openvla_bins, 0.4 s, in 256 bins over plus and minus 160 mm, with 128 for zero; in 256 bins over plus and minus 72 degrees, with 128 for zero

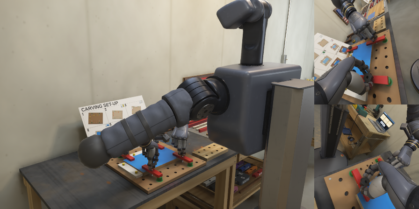R 127 230 1314, -1 96 26, -29 25 -92, 29, tips 15 25 125, 24 68 125, 6 69 125, -10 40 66, -21 39 59. L -22 265 1186, 0 96 26, -30 25 -92, 28, tips 15 -25 124, 24 -68 125, 6 -68 125, -10 -40 66, -21 -39 59. Base. Camera 628, 0 -96 -26

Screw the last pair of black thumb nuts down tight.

128 128 128 128 142 132 27 129 141 124 127 121 127 127 121 126 128 128 124 128 128 126 128 128 128 128 144 132 29 129 117 125 127 134 126 128 134 126 128 128 124 129 128 125 128 128 128
